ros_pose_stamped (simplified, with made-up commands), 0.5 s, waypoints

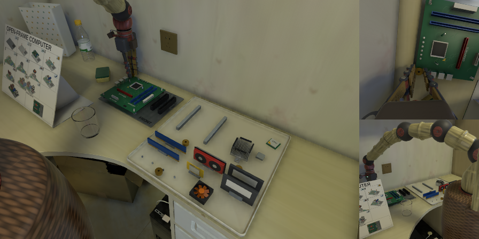R 819 81 831, -1 0 -100, -99 14 1, 22. Base. Camera -2 -407 1379, 70 21 -68, 29 -96 0
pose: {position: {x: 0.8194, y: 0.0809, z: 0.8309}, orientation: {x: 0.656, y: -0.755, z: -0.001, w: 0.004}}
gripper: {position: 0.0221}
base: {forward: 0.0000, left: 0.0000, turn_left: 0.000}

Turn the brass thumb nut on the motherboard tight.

pose: {position: {x: 0.8187, y: 0.0812, z: 0.8300}, orientation: {x: 0.320, y: -0.947, z: -0.002, w: 0.004}}
gripper: {position: 0.0184}
base: {forward: 0.0002, left: -0.0001, turn_left: 0.000}
